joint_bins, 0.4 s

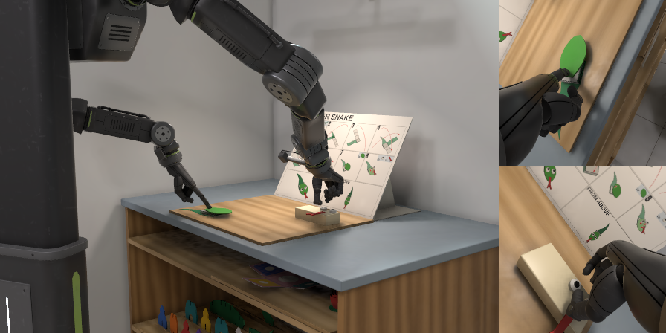R joints 25 49 -54 71 25 -32 53, 523 -389 50, 0 0 -100, 98 -22 0, 14, tips 14 20 90, 14 58 91, 5 37 63, -8 34 55, -18 33 50. L joints 33 11 -64 67 38 -58 -9, 453 3 32, -18 26 -95, -52 80 31, 0, tips 22 -70 73, 23 -123 79, 4 -34 53, -8 -32 49, -20 -31 45. Torso joints 912. Base. Camera -969 -843 381, 90 40 -15, 40 -92 -1

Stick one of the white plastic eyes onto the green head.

128 123 128 119 126 134 127 45 128 128 128 128 128 128 128 128 128 128 128 128 128 128 128 128 128 128 128 128 128 128 0 128 128 128 128 128 128 128 128 128 128 128 128 128 128 128 128 128 128 128
